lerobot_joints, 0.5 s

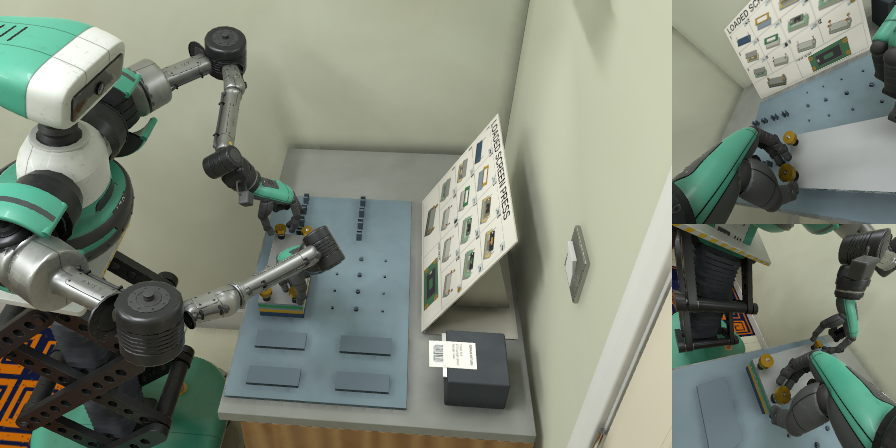R joints 99 32 -100 84 129 -73 -84, 480 -37 79, 0 0 -100, -60 80 0, 30, tips 15 25 124, 24 70 126, 6 69 125, -10 40 66, -22 39 60. L joints 107 53 -110 138 49 -92 116, 421 153 81, -1 -1 -100, -89 -45 1, 30, tips 15 -25 125, 24 -69 126, 7 -69 125, -9 -41 66, -21 -39 59. Torso joints 220. Base. Camera 680 -966 1080, -9 75 -66, 99 10 -2
{"right_j1.pos": 99.5, "right_j2.pos": 31.5, "right_j3.pos": -100.2, "right_j4.pos": 83.7, "right_j5.pos": 128.6, "right_j6.pos": -72.6, "right_j7.pos": -83.7, "right_grip.pos": 31, "right_thumb_x.pos": 15.5, "right_thumb_y.pos": 24.7, "right_thumb_z.pos": 124.4, "right_index_x.pos": 23.9, "right_index_y.pos": 69.5, "right_index_z.pos": 125.8, "right_middle_x.pos": 6.1, "right_middle_y.pos": 69.1, "right_middle_z.pos": 125.1, "right_ring_x.pos": -10.0, "right_ring_y.pos": 40.4, "right_ring_z.pos": 65.9, "right_little_x.pos": -21.6, "right_little_y.pos": 38.7, "right_little_z.pos": 59.7, "left_j1.pos": 106.8, "left_j2.pos": 52.9, "left_j3.pos": -109.7, "left_j4.pos": 138.1, "left_j5.pos": 49.0, "left_j6.pos": -92.2, "left_j7.pos": 115.5, "left_grip.pos": 31, "left_thumb_x.pos": 15.4, "left_thumb_y.pos": -24.6, "left_thumb_z.pos": 124.6, "left_index_x.pos": 23.7, "left_index_y.pos": -69.5, "left_index_z.pos": 125.9, "left_middle_x.pos": 6.7, "left_middle_y.pos": -69.1, "left_middle_z.pos": 125.0, "left_ring_x.pos": -9.5, "left_ring_y.pos": -40.5, "left_ring_z.pos": 65.8, "left_little_x.pos": -21.1, "left_little_y.pos": -38.8, "left_little_z.pos": 59.3, "t1.pos": 220.2, "forward.pos": 0.0, "left.pos": 0.0, "turn_left.pos": 0.0}

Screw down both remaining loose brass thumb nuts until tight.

{"right_j1.pos": 99.2, "right_j2.pos": 11.9, "right_j3.pos": -101.4, "right_j4.pos": 63.5, "right_j5.pos": 123.8, "right_j6.pos": -103.8, "right_j7.pos": -128.5, "right_grip.pos": 31, "right_thumb_x.pos": 15.7, "right_thumb_y.pos": 24.2, "right_thumb_z.pos": 124.4, "right_index_x.pos": 23.9, "right_index_y.pos": 69.6, "right_index_z.pos": 125.8, "right_middle_x.pos": 6.1, "right_middle_y.pos": 69.0, "right_middle_z.pos": 125.1, "right_ring_x.pos": -10.1, "right_ring_y.pos": 40.5, "right_ring_z.pos": 65.2, "right_little_x.pos": -21.4, "right_little_y.pos": 38.6, "right_little_z.pos": 59.8, "left_j1.pos": 111.8, "left_j2.pos": 33.1, "left_j3.pos": -112.8, "left_j4.pos": 118.9, "left_j5.pos": 82.2, "left_j6.pos": -106.7, "left_j7.pos": 164.4, "left_grip.pos": 31, "left_thumb_x.pos": 15.2, "left_thumb_y.pos": -24.7, "left_thumb_z.pos": 124.6, "left_index_x.pos": 23.7, "left_index_y.pos": -69.5, "left_index_z.pos": 125.9, "left_middle_x.pos": 6.7, "left_middle_y.pos": -69.2, "left_middle_z.pos": 125.0, "left_ring_x.pos": -9.5, "left_ring_y.pos": -40.3, "left_ring_z.pos": 65.1, "left_little_x.pos": -20.9, "left_little_y.pos": -38.8, "left_little_z.pos": 59.3, "t1.pos": 220.3, "forward.pos": -0.1, "left.pos": 0.0, "turn_left.pos": 0.0}
